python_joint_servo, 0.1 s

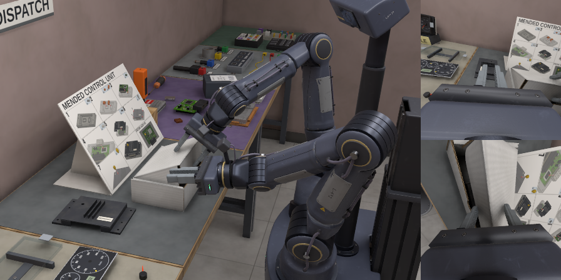R joints -43 17 0 108 -48 53 -21, 442 -29 112, 55 -2 -84, 83 -4 55, 60. L joints -3 -13 20 148 -137 41 139, 413 186 162, 98 3 -18, 5 -100 7, 16. Torso joints 346. Base. Camera 55 1252 788, 22 -88 -42, -97 -26 3
right.servo_j([-0.759, 0.293, -0.006, 1.879, -0.844, 0.931, -0.370])
right.gripper.move(0.060)
left.servo_j([-0.047, -0.234, 0.356, 2.575, -2.392, 0.719, 2.419])
left.gripper.move(0.016)
torso.move(0.346)
base.move(0.000, 0.000, 0.000)

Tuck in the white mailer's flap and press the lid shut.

right.servo_j([-0.725, 0.317, 0.011, 1.826, -0.743, 0.983, -0.463])
right.gripper.move(0.059)
left.servo_j([-0.045, -0.242, 0.346, 2.571, -2.399, 0.705, 2.419])
